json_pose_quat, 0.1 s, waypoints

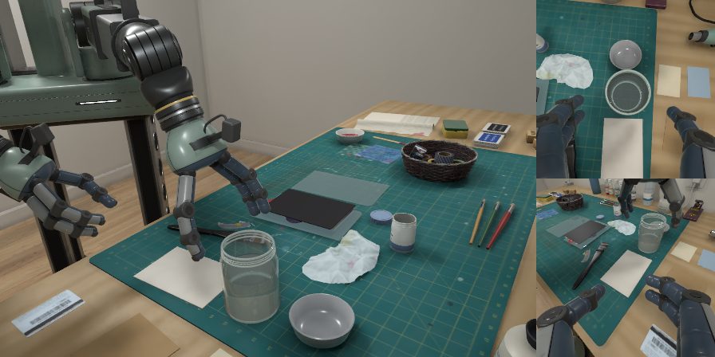R 608 245 125, 7 79 -61, 100 -9 0, 53, tips 0 -36 145, 12 34 146, -12 34 146. L 694 439 127, 28 31 -91, 74 -67 0, 114, tips 0 67 146, 12 -64 147, -12 -65 147. Camera 1182 441 405, -91 10 -40, 13 99 -5
{"right": {"position": [0.608, 0.245, 0.125], "rotation": [0.296, -0.664, -0.605, -0.326], "gripper": 0.053, "thumb": [0.000, -0.036, 0.145], "index": [0.012, 0.034, 0.146], "middle": [-0.012, 0.034, 0.146]}, "left": {"position": [0.694, 0.439, 0.127], "rotation": [0.087, -0.893, -0.394, -0.197], "gripper": 0.114, "thumb": [0.000, 0.067, 0.146], "index": [0.012, -0.064, 0.147], "middle": [-0.012, -0.065, 0.147]}}

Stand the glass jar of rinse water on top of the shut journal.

{"right": {"gripper": 0.054, "middle": [-0.012, 0.035, 0.146]}, "left": {"position": [0.712, 0.453, 0.086], "gripper": 0.100, "thumb": [0.000, 0.059, 0.146], "index": [0.012, -0.057, 0.147], "middle": [-0.012, -0.058, 0.147]}}
